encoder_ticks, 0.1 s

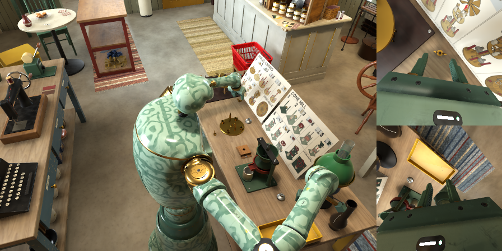R joints 107 79 -88 113 -126 124 31, 388 -386 277, -1 0 -100, -64 -77 0, 34. L joints 53 52 -43 59 70 -79 -120, 573 579 56, 33 25 -91, 60 -80 0, 54. Torso joints 348. Base. Camera -99 -722 1174, 16 70 -69, 96 -26 -4
3261,2941,1041,3333,617,3460,2404,34,2655,2637,1563,2720,2841,1150,687,54,348,0,0,2048

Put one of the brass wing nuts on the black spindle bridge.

3261,2941,1041,3333,617,3461,2404,34,2671,2582,1556,2601,2809,1230,600,54,347,0,0,2048
